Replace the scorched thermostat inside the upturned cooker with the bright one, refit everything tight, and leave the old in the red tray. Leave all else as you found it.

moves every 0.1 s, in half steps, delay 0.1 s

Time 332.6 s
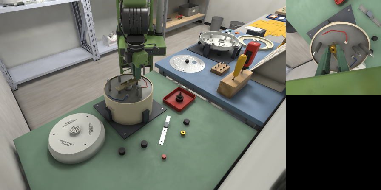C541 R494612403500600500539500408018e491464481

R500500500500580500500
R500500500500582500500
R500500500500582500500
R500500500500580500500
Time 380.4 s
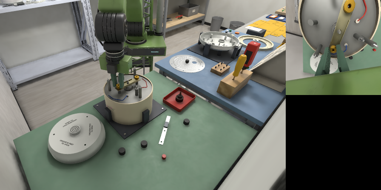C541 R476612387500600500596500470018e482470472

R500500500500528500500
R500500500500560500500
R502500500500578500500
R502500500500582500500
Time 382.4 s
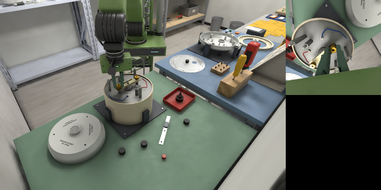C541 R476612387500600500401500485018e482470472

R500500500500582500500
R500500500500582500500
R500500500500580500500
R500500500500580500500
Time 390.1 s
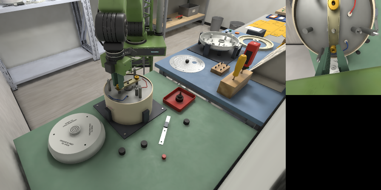C541 R476612387500600500578500437018e482470472

R500500500500582500500
R500500500500580500500
R500500500500580500500
R500500500500582500500
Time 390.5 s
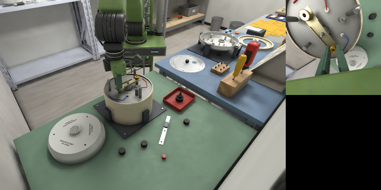C541 R476612387500600500527500404018e482470472

R500500500500582500500
R500500500500582500500
R500500500500580500500
R500500500500580500500
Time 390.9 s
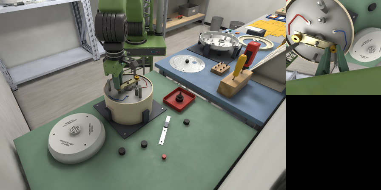C541 R476612387500600500466500406018e482470472

R500500500500582500500
R500500500500582500500
R500500500500582500500
R500500500500580500500
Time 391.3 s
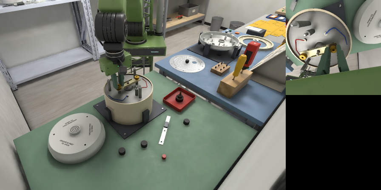C541 R476612387500600500418500443018e482470472

R500500500500580500500
R500500500500582500500
R500500500500582500500
R500500500500580500500
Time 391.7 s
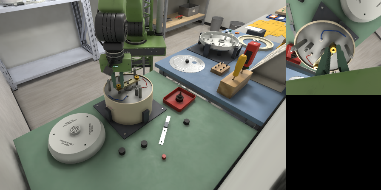C541 R476612387500600500400500501018e482470472

R500500500500580500500
R500500500500582500500
R500500500500582500500
R500500500500582500500
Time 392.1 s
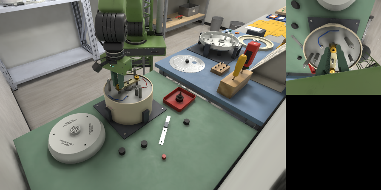C541 R476612387500600500419500559018e482470472

R500500500500582500500
R500500500500580500500
R500500500500580500500
R500500500500582500500
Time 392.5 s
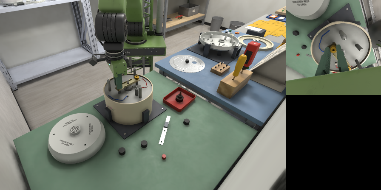C541 R476612387500600500468500595018e482470472

R500500500500582500500
R500500500500580500500
R500500500500580500500
R500500500500582500500
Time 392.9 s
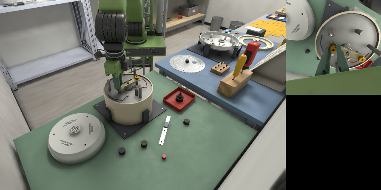C541 R476612387500600500529500596018e482470472

R500500500500582500500
R500500500500582500500
R500500500500582500500
R500500500500580500500
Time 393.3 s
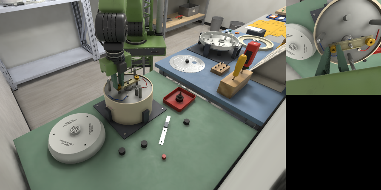C541 R476612387500600500579500561018e482470472

R500500500500578500500
R500500500500554500500
hold
R500500500500504500500
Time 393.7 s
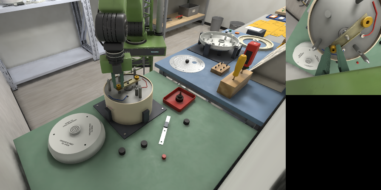C541 R476612387500600500598500519018e482470472

hold
hold
R500498500500488500510
R500498500500472500507
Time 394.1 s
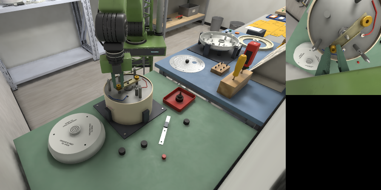C541 R476612387500600500598500519019e482470472

R500500500500450500500
R500500500500430500500
R500500500500420500500
R500500500500418500500
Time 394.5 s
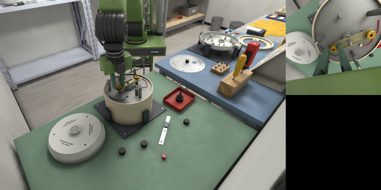C541 R476612387500600500581500558025e482470472

R500500500500418500500
R500500500500418500500
R500500500500418500500
R500500500500420500500
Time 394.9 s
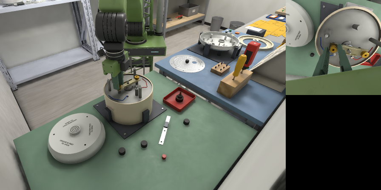C541 R476612387500600500532500595025e482470472

R500500500500420500500
R500500500500418500500
R500500500500418500500
R500500500500418500500
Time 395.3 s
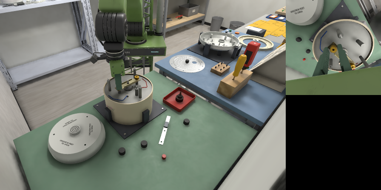C541 R476612387500600500471500596025e482470472

R500500500500418500500
R500500500500420500500
R500500500500420500500
R500500500500418500500
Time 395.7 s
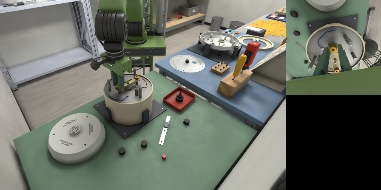C541 R476612387500600499421500561025e482470472

R500500500500418500500
R500500500500418500500
R500500500500418500500
R500500500500420500500
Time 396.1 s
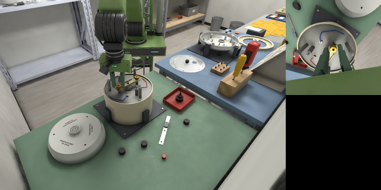C541 R476612387500600500400500503025e482470472

R500500500500420502500
R500500500500418502500
R500500500500418500500
R500500500500418500500
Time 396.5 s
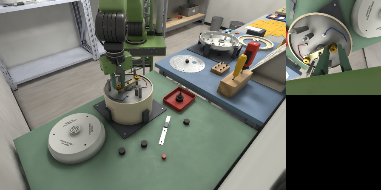C541 R476612387500600500417500445025e482470472

R500500500500420500500
R500500500500426500500
R500500500500452500500
hold
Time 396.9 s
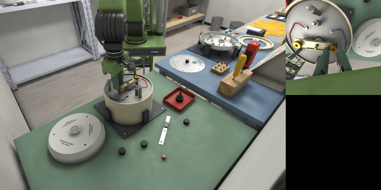C541 R476612387500600500459500409025e482470472

R500500500
hold
R500500500500500500474
hold
hold
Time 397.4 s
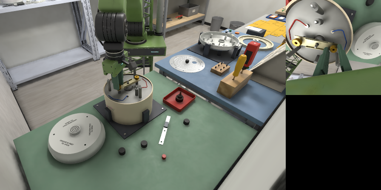C541 R476612387500600500462500407022e482470472

hold
hold
hold
R500500500500506500500
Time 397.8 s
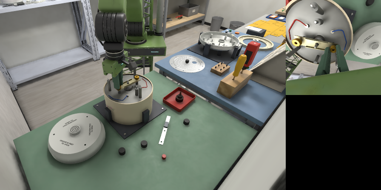C541 R476612387500600500462500407017e482470472

R500500500500536500500
R500500500500566500500
R500500500500580500500
R500500500500582500500
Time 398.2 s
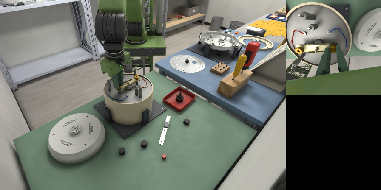C541 R476612387500600500434500425017e482470472

R500500500500582500500
R500500500500580500500
R500500500500580500500
R500500500500580500500
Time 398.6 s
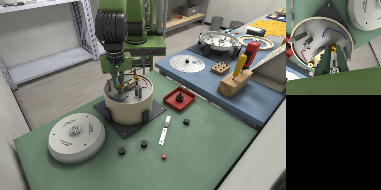C541 R476612387500600500403500477017e482470472

R500500500500578500500
R500500500500578500500
R500500500500580500500
R500500500500578500500
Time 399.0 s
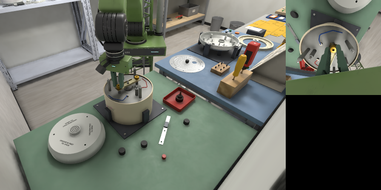C541 R476612387500600500407500536017e482470472

R500500500500562500500
R500500500500542500500
R500500500500530500500
R500500500500528500500
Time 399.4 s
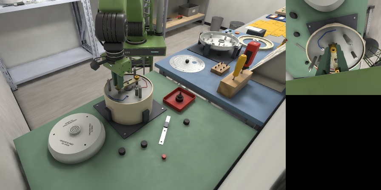C541 R476612387500600500430500571017e482470472

R500500500500528500500
R500500500500492500500
hold
hold
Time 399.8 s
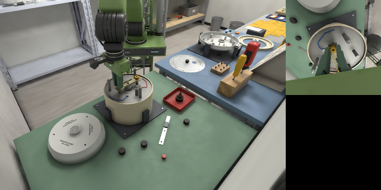C541 R476612387500600500433500575017e482470472

hold
hold
R500500500500526500500
R500500500500552500500
R500500500500562500500
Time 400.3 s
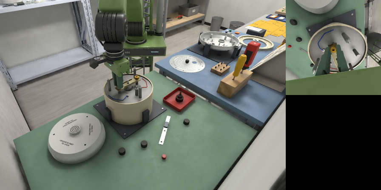C541 R476612387500600500443500582017e482470472

R500500500500564500500
R500500500500564500500
R500500500500564500500
R500500500500566500500
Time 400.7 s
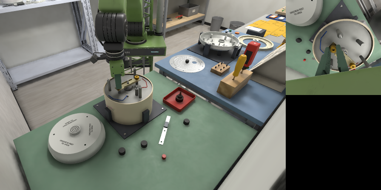C541 R476612387500600500486500599017e482470472

R500500500500566500500
R500500500500566500500
R500500500500564500500
R500500500500564500500
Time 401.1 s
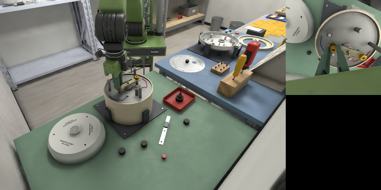C541 R476612387500600500534500594018e482470472

R500500500500560500500
R500500500500536500500
hold
hold
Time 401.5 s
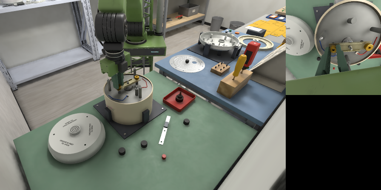C541 R476612387500600500562500578017e482470472

R500500500500504500510
R500500500500504500508
hold
hold
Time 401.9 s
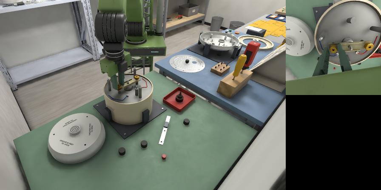C541 R476612387500600500564500577025e482470472

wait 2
R500480500
R504458498500496500500
R525448492498482500500
R550454481500466500500
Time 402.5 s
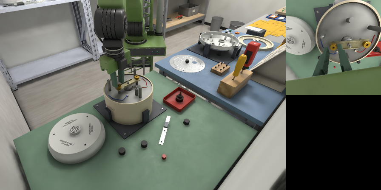C541 R476608387500600500563500578025e482468474

R578472470500450500500
R595492463500436500500
R604502458500430500500
R602502458500430500500
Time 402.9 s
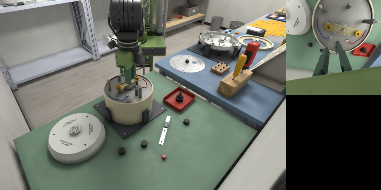C541 R492601381500600500531500595025e490469474

R601508462500428500500
R597518463500424500500
R583534466500422498500
R568552473500422498500
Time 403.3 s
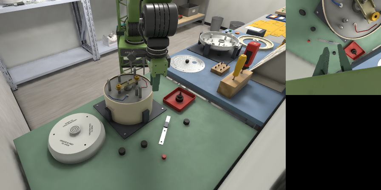C541 R514603373499600500476500597025e502474467

R550572481500422500500
R535586487500422500500
R517600492500424498500
R506604497500432498500
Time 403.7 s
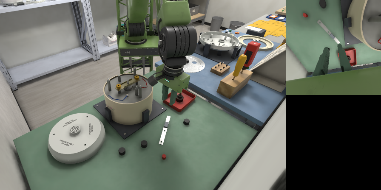C541 R526618368499600500426499567025e509483457

R500596500500450500500
R500582500498468500500
R498560502
R498542500500496500500
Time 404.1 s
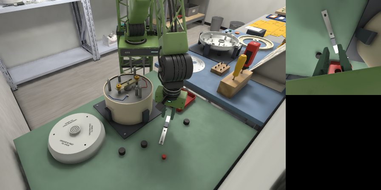C541 R527639368500600500406500533025e512493447

R500524500
R500514500
R500504500
R500502500
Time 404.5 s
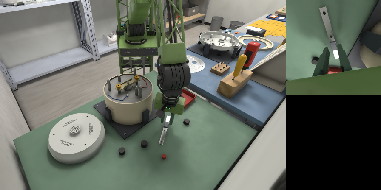C541 R527645368500600500405500531025e512497444

hold
hold
hold
R500510500
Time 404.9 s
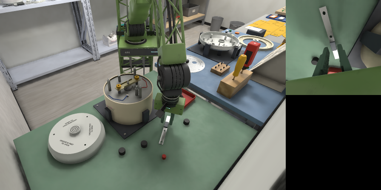C541 R527646368500600500405500531025e512497444

R502520500500502500500
R502524500
R500520500
R498514500
